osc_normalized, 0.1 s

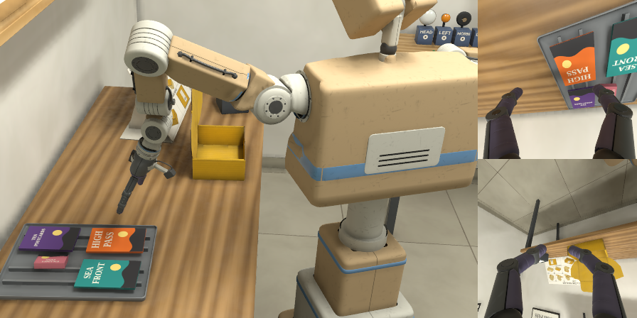R 378 -208 205, 50 40 -77, -63 78 0, 36, tips 0 -26 146, 0 26 147. L 215 582 142, 22 28 -93, -86 52 -5, 117, tips 0 67 146, 0 -66 147. Base. Camera -1209 725 1048, 83 -26 -49, -28 -96 3

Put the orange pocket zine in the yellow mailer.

[0.000, 0.000, 0.000, -0.004, 0.000, 0.000, 0.43, 0.000, 0.000, 0.000, 0.000, 0.000, 0.000, -0.049, 0.086, -0.028, 0.015, 0.019, 0.123, -0.86, 0.000, 0.000, 0.000, 0.000, 0.000, 0.000, 0.000, 0.000, 0.000]
